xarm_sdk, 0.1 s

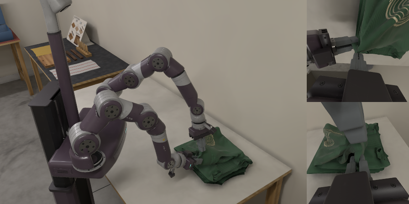R 492 105 120, 65 60 -47, 67 -74 0, 12. L 508 104 197, 11 -8 -99, 83 55 5, 2. Base. Camera 479 -1069 1137, -14 85 -50, 99 13 -6
right.set_servo_cartesian([491.6, 104.9, 119.8, -179.6, -62.1, 42.1])
right.set_gripper_position(112)
left.set_servo_cartesian([507.7, 104.0, 196.7, 177.1, 7.2, 123.3])
left.set_gripper_position(17)
base.move(0.0, 0.0, 0.0)

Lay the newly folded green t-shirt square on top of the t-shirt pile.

right.set_servo_cartesian([492.1, 104.5, 119.8, -179.6, -62.1, 42.0])
right.set_gripper_position(67)
left.set_servo_cartesian([507.6, 103.9, 196.9, 177.1, 7.3, 123.4])
left.set_gripper_position(0)
base.move(0.0, -0.1, 0.0)
